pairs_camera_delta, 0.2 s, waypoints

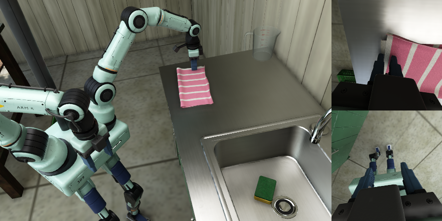R -200 148 820, 12 72 68, -58 60 -54, 59. L 149 -230 1411, 12 68 72, 2 72 -69, 15. Camera 1733, -12 -73 -68

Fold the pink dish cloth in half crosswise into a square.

R: position x=+0 y=+0 z=+0 | L: position x=-1 y=+4 z=-4 rotation rx=+0.7 ry=-0.1 rz=-0.1 grip=-7
